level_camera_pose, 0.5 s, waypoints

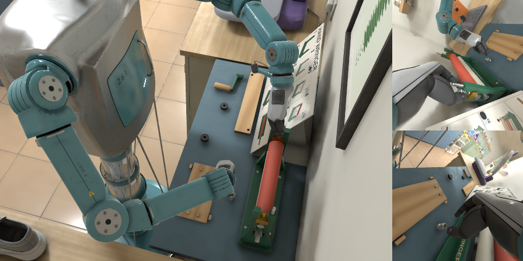R 101 1066 590, 26 97 -2, 10 0 99, 18, tips 15 24 125, 15 70 125, 6 44 74. L 245 932 703, 28 96 -8, 27 0 96, 6, tips 16 -32 124, 15 -61 125, 6 -44 66. Base. Camera 1145, 0 80 60, 100 0 0
R525766398526597498510500599018t500500500i500500500m500500500 L561733426528596492527500596006t500500500i500500500m500500500 B500500500

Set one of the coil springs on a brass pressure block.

R528778397526597497510500599018t500499499m501500500 L561728426528596492527500596010t500503500i500497500m500500499
